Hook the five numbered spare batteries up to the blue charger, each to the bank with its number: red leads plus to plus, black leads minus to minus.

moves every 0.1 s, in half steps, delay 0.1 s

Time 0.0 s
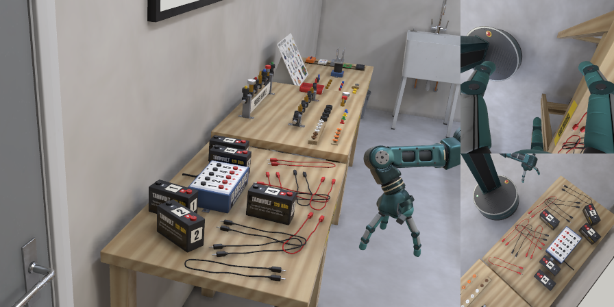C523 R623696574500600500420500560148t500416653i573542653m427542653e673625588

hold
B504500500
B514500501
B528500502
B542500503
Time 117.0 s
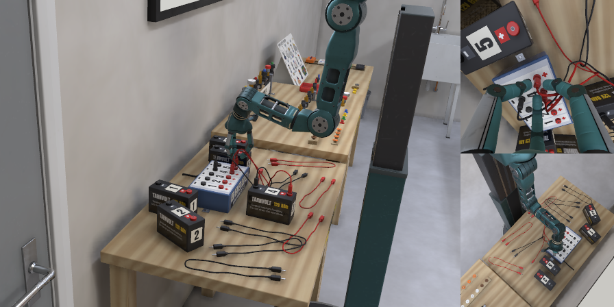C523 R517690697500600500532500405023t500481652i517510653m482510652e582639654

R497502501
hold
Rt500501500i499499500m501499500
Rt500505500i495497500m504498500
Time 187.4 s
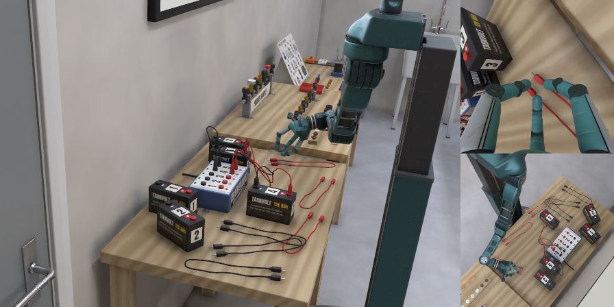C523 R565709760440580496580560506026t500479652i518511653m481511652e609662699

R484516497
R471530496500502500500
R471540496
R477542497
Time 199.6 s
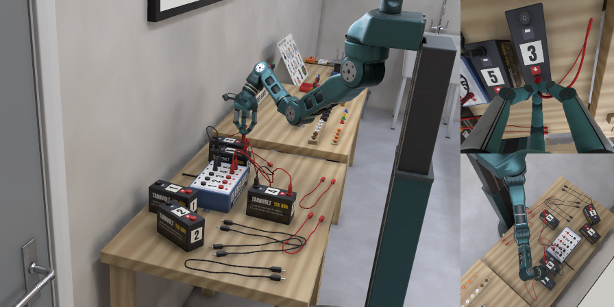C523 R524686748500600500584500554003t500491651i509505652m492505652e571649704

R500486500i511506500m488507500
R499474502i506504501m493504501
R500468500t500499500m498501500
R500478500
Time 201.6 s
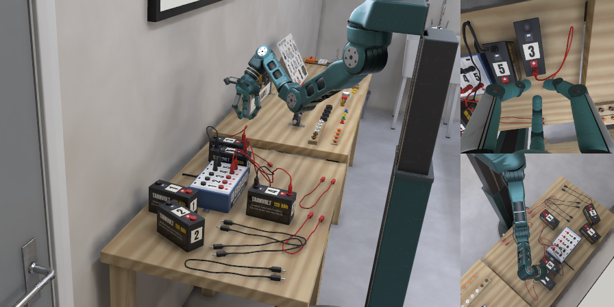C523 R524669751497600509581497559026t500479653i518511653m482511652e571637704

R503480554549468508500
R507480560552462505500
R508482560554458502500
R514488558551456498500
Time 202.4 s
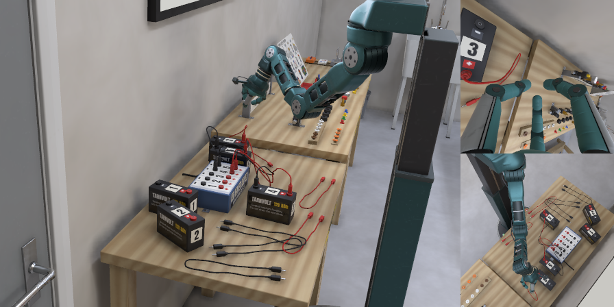C523 R529663775474574562534448578026t500479653i518511653m482511652e577642702

R524514539532446477500
R529524534526444474500
R532532527520442474500
R535538520514440473500
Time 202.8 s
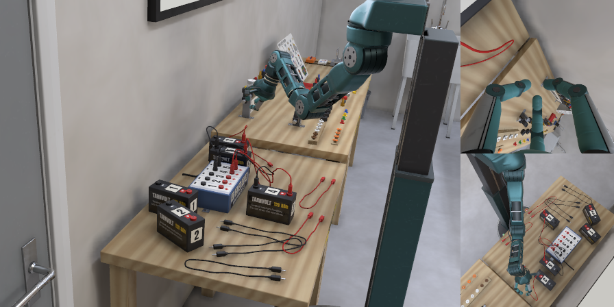C523 R534668783461568562493431572026t500479653i518511653m482511652e580642704

R538542512508438471500
R543548506500438470500
R546550498493440471500
R549548489486440472500
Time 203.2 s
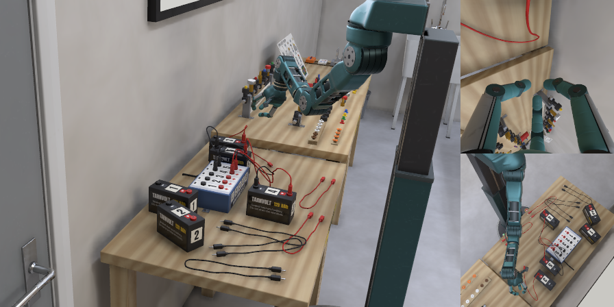C523 R543678784452576543451435558026t500479653i518511653m482511652e583639709

R548542484483444475500
R540530483482456481500
R528516486486470487500
R515506491492486492500
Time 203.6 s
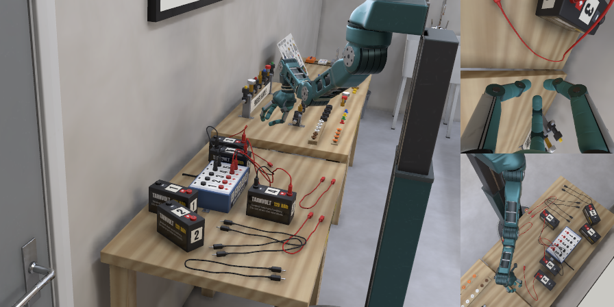C523 R551685780453586518426450545026t500479653i518511653m482511652e585632714

R503502497497496497500
hold
hold
B501500500
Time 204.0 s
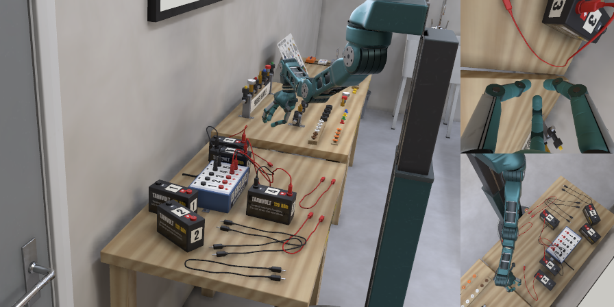C523 R552685780454587516424452544026t500479653i518511653m482511652e584631715

B509500500
B523500500
B539500500
B551500500
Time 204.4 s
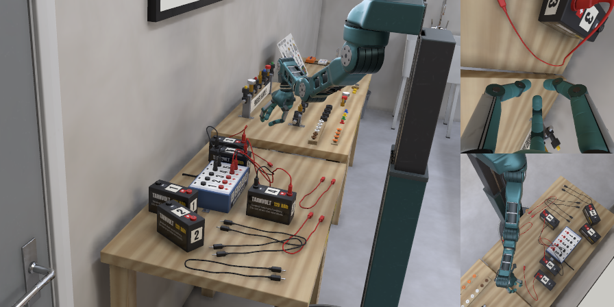C523 R548684781453587516425451544026t500479653i518511653m482511652e581631716

B557500500
B558500500
B552500500
B540500500
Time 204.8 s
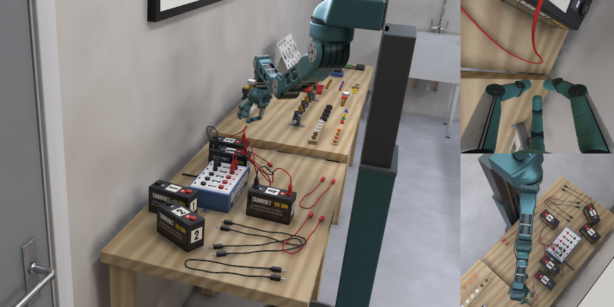C523 R521685789454587516424452544026t500479653i518511653m482511652e554631724

B524500500
hold
hold
hold
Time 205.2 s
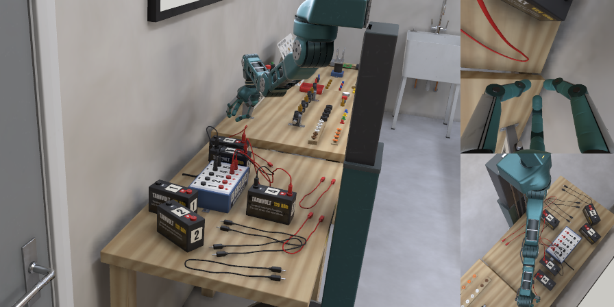C523 R516685791454587516424452544026t500479653i518511653m482511652e548631726

hold
hold
hold
hold
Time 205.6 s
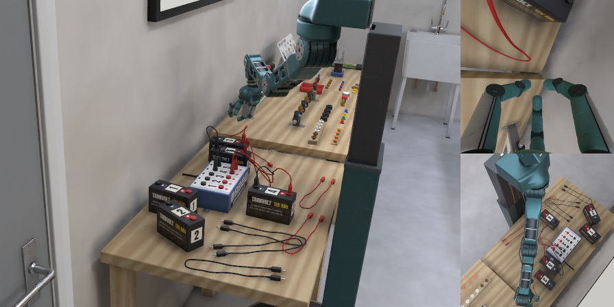C523 R516685791454587516424452544026t500479653i518511653m482511652e549631726

hold
hold
hold
R513500495497486497500
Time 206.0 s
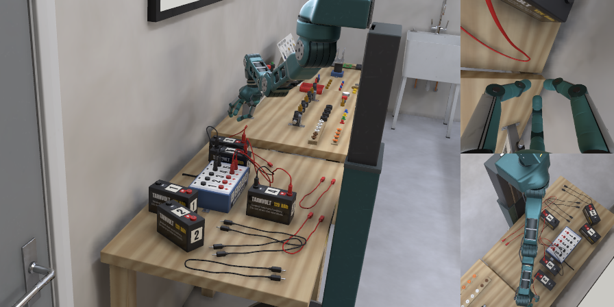C523 R516685791454587516424452544026t500479653i518511653m482511652e549631726

R528500490494470493500
R545498487491454490500
R556496483490442487500
R561492481489436486500
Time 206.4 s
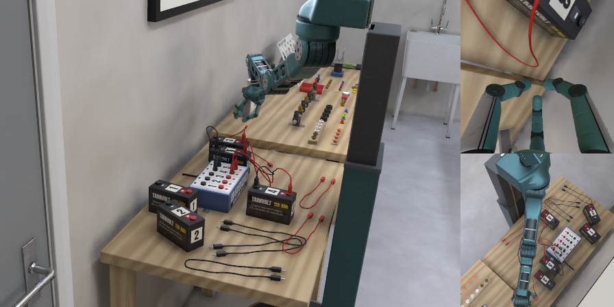C523 R523685788456590501414457527026t500479653i518511653m482511652e550629728

R560492478488436484500
R560492474486436483500
R562492468483436484500
R565488467480436485500
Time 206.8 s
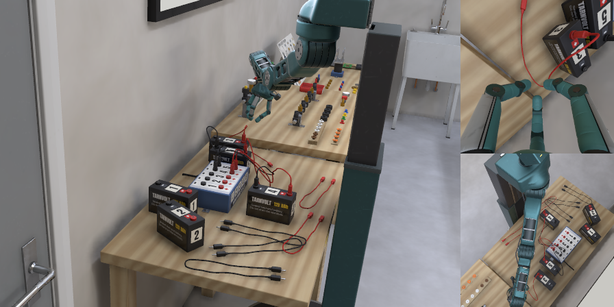C523 R536683782472593476406468488026t500479653i518511653m482511652e551626730

R563490466480438485500
R552512457480440487500
R537540444480442487500
R519566436480452487500
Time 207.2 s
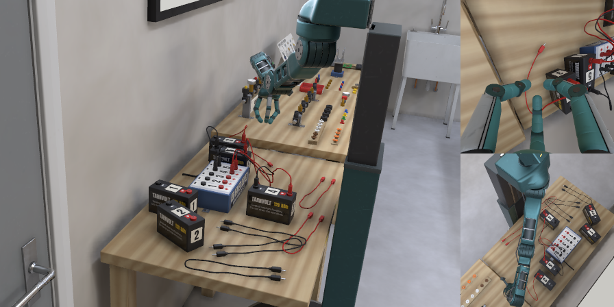C523 R549684774496589455416473453026t500479653i518511653m482511652e552629728

R508582432481464488500
R500590430482472490500
R499588432485478494500
R496568448489484495500
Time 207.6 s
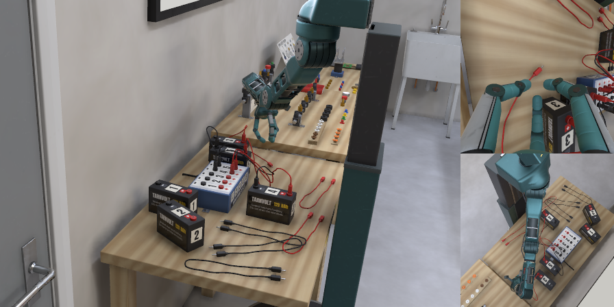C523 R551703758517581445429471435026t500479653i518511653m482511652e550643716

R497546466495490498500
R498524484498494499500
hold
hold
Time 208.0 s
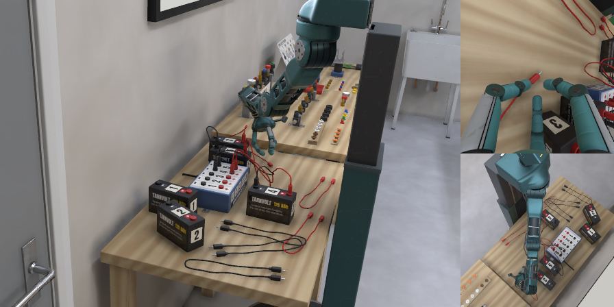C523 R551709753521580443432470433026t500479653i518511653m482511652e549646713

hold
R507514488
R515528476502498501500
R516540472
R511540481
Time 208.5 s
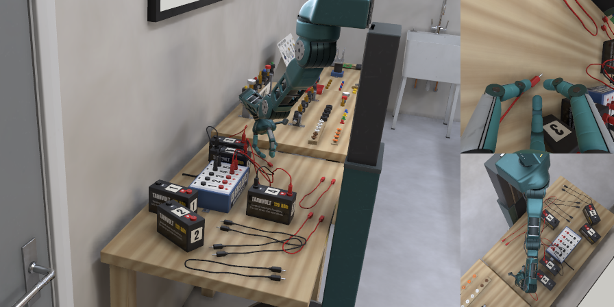C523 R553713750521580444433470432026t500479653i518511653m482511652e551650709

R505532489
R499520497
hold
Rt500497501
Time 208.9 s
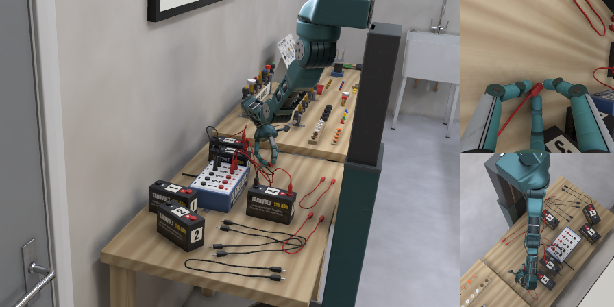C523 R554718749522580444433471432023t500481651i518511653m483510652e551650709

Rm499501501
Rt500496502
R498508499t500499502i497499500m500500501
Rt500502501i496497500m502499501
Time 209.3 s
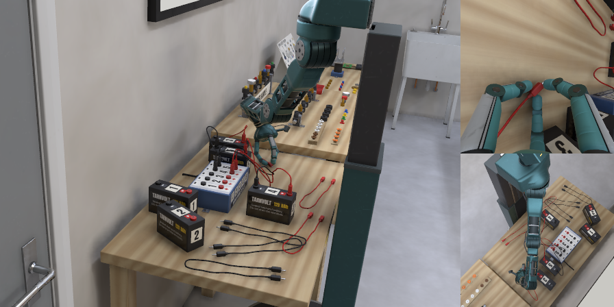C523 R554718749522580444433471432023t500481651i518511653m483510652e551650709

Rt500503501m503498501
Rt500503501i495497500m503498501
Rt500500501i495497500m500500501
Rt500497501m498501501
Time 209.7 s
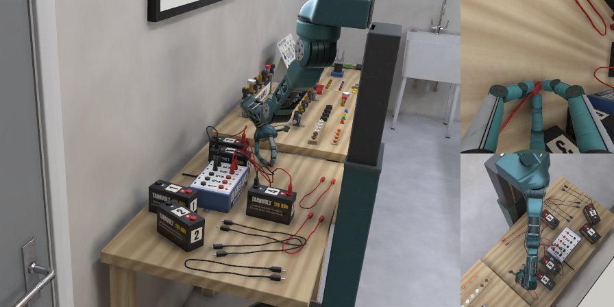C523 R554718749522580445433471432015t500485652i514508653m486508652e551650709

Ri495497500m498501500
Ri495497500
Rt500501500i497498498m502499499
Rt500505498i493496495m507496497
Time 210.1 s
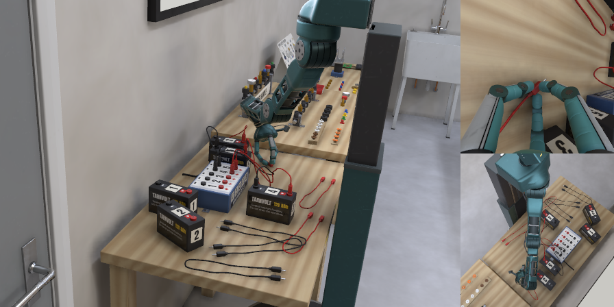C523 R553718749521580444433470432013t500484652i510506653m485509652e551650709

Ri493496495
R499498497
R499490497
R499478497m507496497
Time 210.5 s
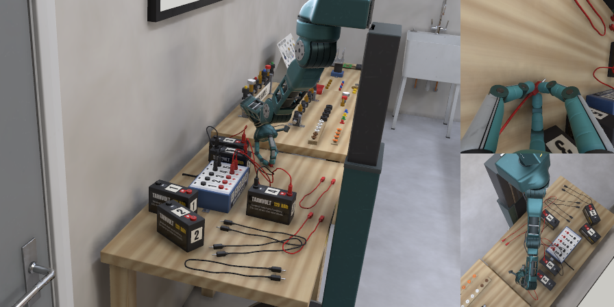C523 R553717749521580444433470432008t500486651i506504650m487508652e551650708

R500470500t500505498i498499500m508495496
R500472500t500507497m509494495
R500482500i499499500m510493495
R500490500t500508496i498499499m510492494
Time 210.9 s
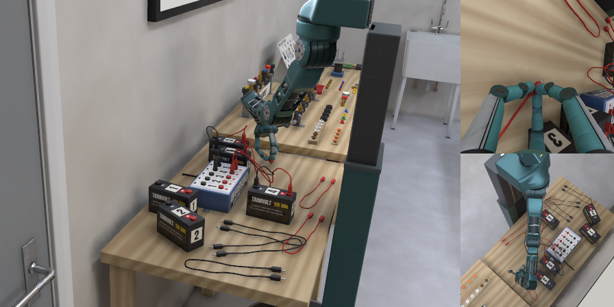C523 R553712748521580444433470432006t500486651i505503650m487507652e552651707

Rm510492494
Rm510492494
Rm510491494
Ri499499499m510491494
Rm509491493
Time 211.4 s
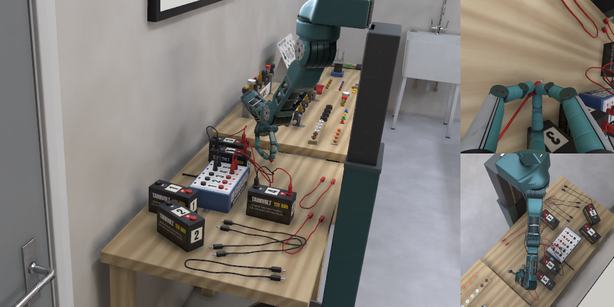C523 R553712748521580444433470432006t500486651i505503650m487507652e552651707

R502498501t499508496i499499500m509490494
R513478506511498500500t499508496i500499500m509490494
R525456509523496503500t499509496m509490494
R538430508534496502500t499509496m509489493
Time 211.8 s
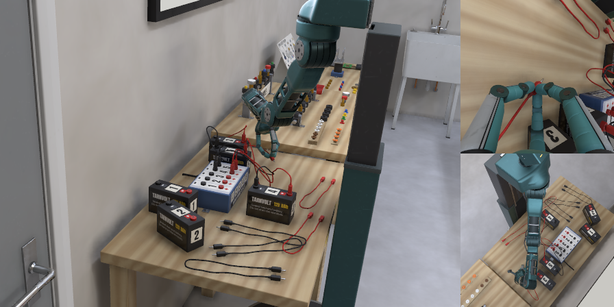C523 R556707750521584451434475429006t500486651i505503650m487507651e554654703

R547412507541498501500t499511495i498498499m511488492
R550402515539500500500t499512494i496497498m513487490
R552404527535500500500t499513493m514486489
R558432547532500501500t499513493i497497498m514486490
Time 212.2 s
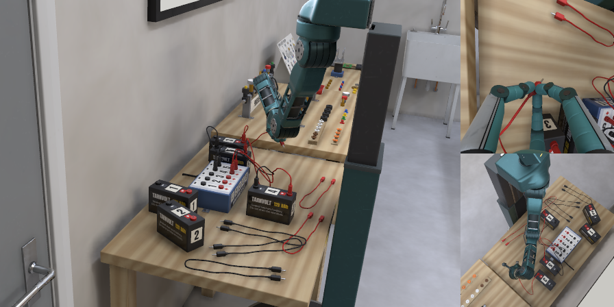C523 R564691753521594474435493424005t500486651i504503650m488507651e558659696

R564466563533498505500t499512493i497498498m513486489
R562514568530496507500t499512494i498498499m513486490
R553554563525494507500t499512494i498498499m513486490
R537564545517496505500t499512494i499498499m512486490
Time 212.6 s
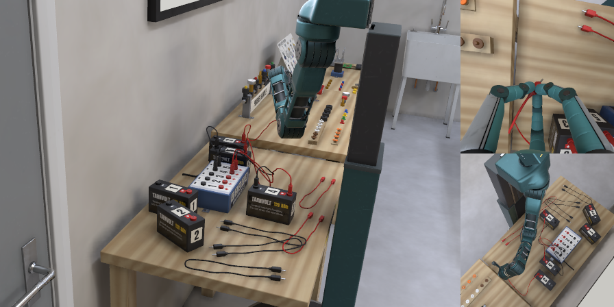C523 R578689768517599497437508423005t500486651i504502650m488507651e564660696

R523550527512498503500t499512493i499499499m513485490
R510528513t499512493m513485490
R505512504t499508496i502500501m508489494
Rt499508496i502500501m508489494
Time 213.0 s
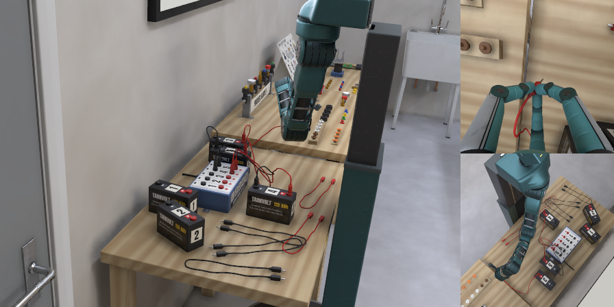C523 R581696772515599502437511423005t500486651i505503650m488507651e566661694

R500500500t499509496m509489493
Rt499510495i501500500m509489493
R498498499t499510495i500499500m509489493
R500490500t499510495i500499500m509489493e500490500
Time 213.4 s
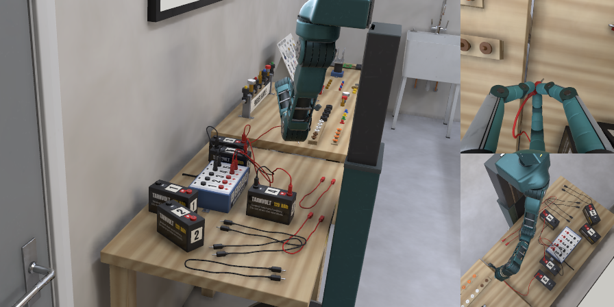C523 R581696772516599502437511423007t500486651i506503650m488507651e566661694

R500476500t499509495i500499500m509489493e500476500
R500460500t499509495i500499500m509489493e502462501
R500448500t499509495i500499500m509489493e501456503
R500446500t499509495i500499500m509489493e501454503
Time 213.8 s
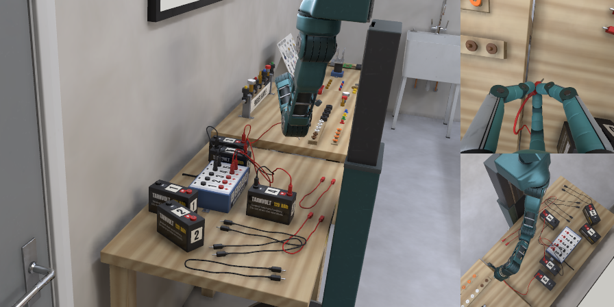C523 R581690772516599502437511423006t500486651i506503651m488507651e566657694

R500452500t499509495i500499500m509489493e501456503
R500458500t499509495i500499500m509489493e500458500
R500460500t499509496i500499500m509489493e500458500
R500456500t499509496i500499500m509489493e500456500
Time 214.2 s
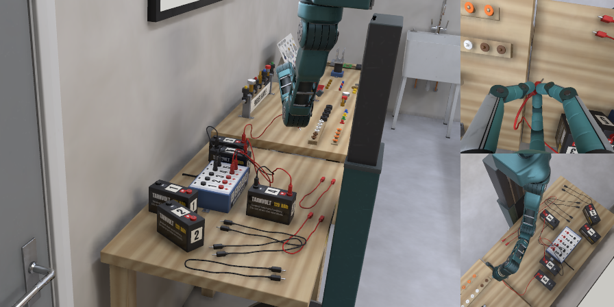C523 R581680772516599502437511423006t500486651i506503651m488507651e566648695

R499456497t499509496i500499500m509489493e500456500
R499458497t499510495i500499500m509489493e501456498
R500458500t499510495i500499500m509489493e501456498
R500462500t499510495i500499500m509489493e501456498
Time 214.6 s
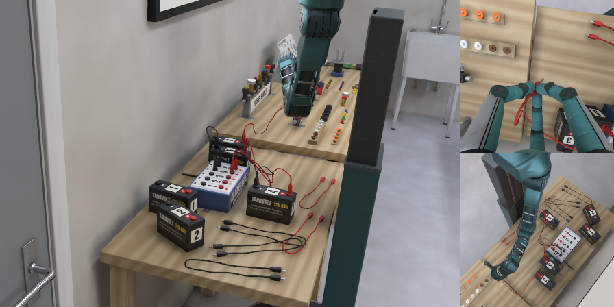C523 R581670771516599502437511423006t500486651i506503651m488507651e566636694

R500472500t499510495i500499500m509489493e502462496
Rt499509495i500499500m509489493
Rt499509495i500499500m509489493
Rt499509495i500499500m509489493
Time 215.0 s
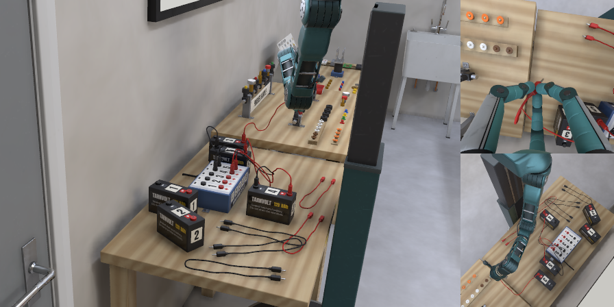C523 R581667771516599502437511423006t500486651i506503651m488507651e566631694

Rt499509495i500499500m509489493
Rt499509496i500499500m509489493
Rt499509496i501499500m509489493
R502494501t499509496i501499500m509489493
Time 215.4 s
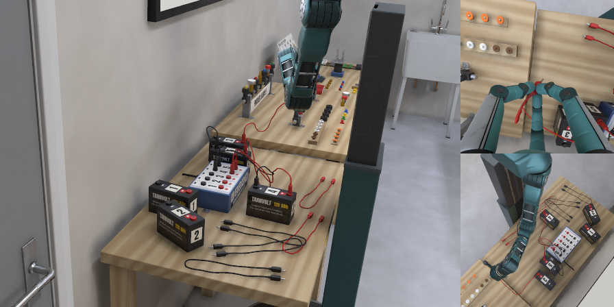C523 R581667772516599502437511423006t500486651i506503651m488507651e566631694

R503474503507500499500t499510495i501499500m509489493
R503450503515502496500t499510495i500499500m509489493
R491426490522502490500t499510495i500499500m509489493
R475412472527502483500t499509495i500499500m509489493
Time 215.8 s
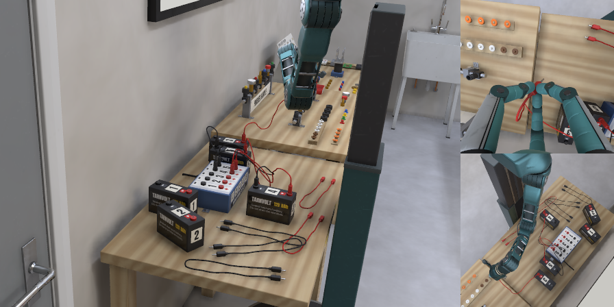C523 R581657772519598511437520425007t500486651i506503651m488507651e566632692

R453416453530500482500t499510495i500499500m510488493
R435426443530498482500t499511494i499498499m511487492
R424434439529494484500t499513493i497497498m513486490
R421438441529492489500t499513493i496497498m514485490
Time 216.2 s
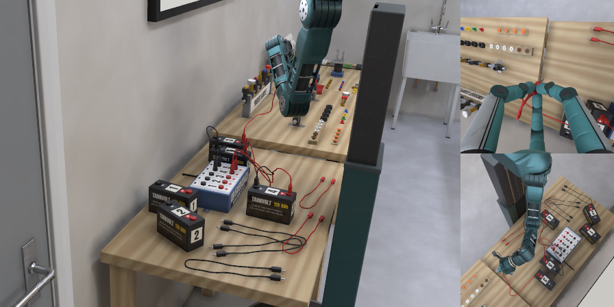C523 R570641762530590532442544431006t500487651i506503651m488507651e561636681

R419440445529492493500t499513494i497497498m514485490
R421442446530492496500t499512494i498497498m513486490
R423444442530490500500t499512494i499498499m512486490
R423446436531488503500t499512494i499498499m512485490
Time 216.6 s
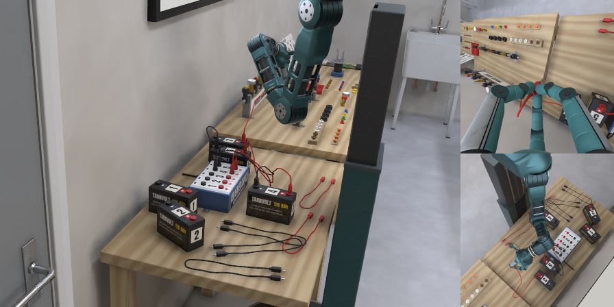C523 R553629751530580552448560439006t500487651i505503650m488507651e558637672

R426454429528486506500t499512493i500498499m512485490
R429468419524484506500t499512493i500498499m512485490
R435494413513480506500t499512493i500498499m512485490
R444518408505476502500t499512494i499498500m512485490
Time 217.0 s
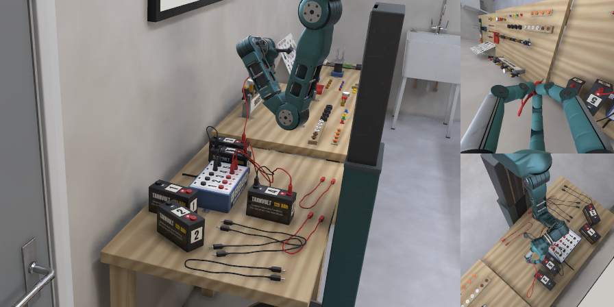C523 R540621737522571567451568445006t500487651i505503650m488507651e559638665

R452542409497474501500t499512494i499498500m512485490
R458556412492472499500t499512494i499498500m512485490
R463568416489468495500t499512493i499498499m512485490
R465572419487466494500t499512493i499498499m512485490
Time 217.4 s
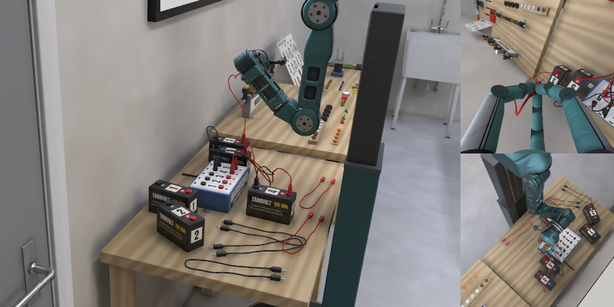C523 R529632717507572569465567434005t500487651i505503650m488507651e573639657

R466576422486466496500t499512493i500498499m512485490
R467576420487466499500t499512494i499498499m512485490
R469578421488466501500t499512494i499498499m512485490
R472580420487468505500t499512494i499498500m512485490
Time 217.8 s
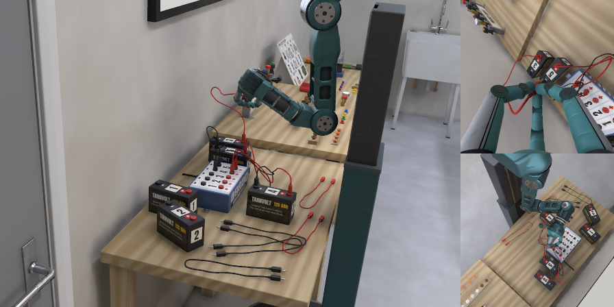C523 R522647701492577564483562423006t500487651i505503650m488507651e584638660

R475582422485468509500t499512494i499498500m512485490
R477582422486470511500t499512493i499498499m512485490
R479584423486472516500t499512494i499498500m513485490
R480586426484476521500t499512493i500498499m513485490
